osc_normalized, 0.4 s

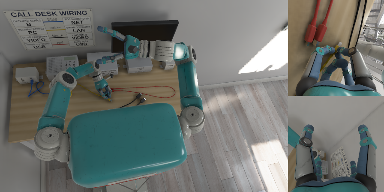R 305 51 630, 27 96 -7, 96 -27 -4, 126, tips 0 -73 123, 72 0 123, 0 72 123, -72 0 123. L 394 34 21, -65 -32 -69, -12 -85 50, 0, tips 0 14 123, 13 0 122, 0 17 79, -6 0 122. Base. Camera -165 91 1196, 40 -22 -89, -21 -97 15

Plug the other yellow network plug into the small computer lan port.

[0.000, 0.000, 0.000, 0.000, 0.000, 0.000, -1.00, 0.000, 0.000, 0.000, 0.000, 0.000, 0.000, 0.000, 0.000, 0.000, 0.000, 0.000, 0.000, 0.008, -0.003, -0.009, -0.061, -0.138, -0.001, 1.00, 0.000, 0.000, 0.000, -0.003, 0.000, 0.008, 0.000, 0.000, 0.000, 0.012, 0.000, -0.005, 0.000, 0.000, 0.000]
